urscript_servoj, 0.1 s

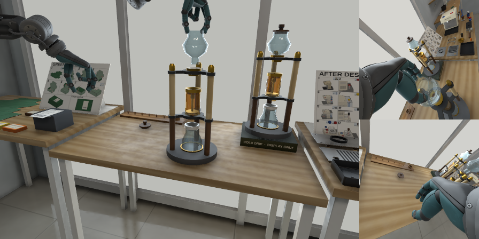R joints -9 29 -34 112 36 -54 -32, 323 -71 997, 0 0 -100, 42 91 0, 33, tips 15 23 124, 23 71 126, 6 71 126, -10 40 66. L joints 54 7 -50 62 3 -102 92, 670 148 1198, 2 2 -100, -49 -87 -3, 48, tips 16 -15 125, 24 -77 125, 6 -78 125, -11 -43 56. Torso joints 660. Base. Camera 1059 -551 1146, -51 80 -32, 84 54 1
servoj([-0.1622, 0.4980, -0.6014, 1.9464, 0.6274, -0.9405, -0.5578]) # right
rq_move(166) # right
set_thumb([0.015, 0.023, 0.124]) # right
set_index([0.023, 0.071, 0.126]) # right
set_middle([0.006, 0.071, 0.126]) # right
set_ring([-0.010, 0.040, 0.066]) # right
servoj([0.9499, 0.1198, -0.8727, 1.0905, 0.0570, -1.7862, 1.6026]) # left
rq_move(128) # left
set_thumb([0.016, -0.015, 0.125]) # left
set_index([0.024, -0.077, 0.125]) # left
set_middle([0.006, -0.078, 0.125]) # left
set_ring([-0.011, -0.043, 0.056]) # left
set_torso([0.660])
set_base([0.000, 0.000, 0.0000])

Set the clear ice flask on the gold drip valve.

servoj([-0.1617, 0.4978, -0.6014, 1.9457, 0.6283, -0.9398, -0.5585]) # right
set_thumb([0.015, 0.022, 0.125]) # right
set_ring([-0.010, 0.041, 0.065]) # right
servoj([0.9436, 0.1123, -0.8747, 1.0775, 0.0529, -1.7736, 1.6097]) # left
rq_move(167) # left
set_thumb([0.018, -0.045, 0.117]) # left
set_index([0.022, -0.061, 0.122]) # left
set_middle([0.006, -0.063, 0.121]) # left
set_ring([-0.011, -0.043, 0.055]) # left
set_base([0.000, 0.000, 0.0001])
